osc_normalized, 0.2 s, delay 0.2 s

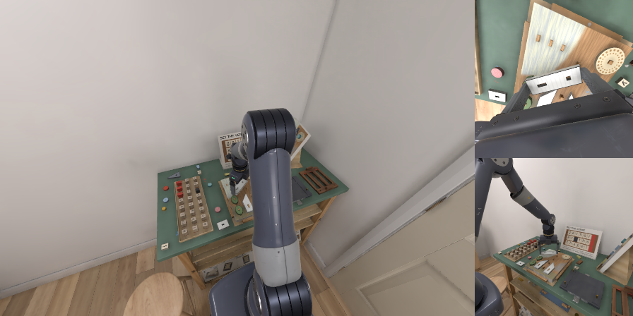R 503 -69 71, 0 0 -100, 60 -80 0, 104. Base. Camera 21 124 702, 71 -26 -65, -35 -94 0

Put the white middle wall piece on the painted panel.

[-0.078, -0.045, 0.003, 0.001, 0.000, 0.220, -0.70, 0.000, 0.000, 0.000]
